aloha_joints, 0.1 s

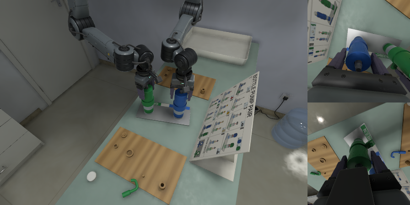R joints -10 15 -29 103 -70 -81 -117, 242 -103 165, 0 0 -100, -61 79 0, 72. L joints -3 -6 -40 86 69 -84 123, 327 44 166, 0 0 -100, -47 -88 0, 72. Torso joints 719. Base. Camera 787 -214 724, -63 17 -76, 30 95 -4
[-0.049, -0.100, -0.703, 1.504, 1.208, -1.457, 2.144, 0.77, -0.167, 0.258, -0.498, 1.792, -1.226, -1.417, -2.034, 0.76, 0.719, 0.000, 0.000, 0.000]

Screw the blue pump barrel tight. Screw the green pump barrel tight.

[-0.050, -0.100, -0.702, 1.503, 1.210, -1.456, 2.180, 0.45, -0.162, 0.261, -0.503, 1.791, -1.237, -1.414, -2.063, 0.45, 0.719, 0.000, 0.000, 0.000]
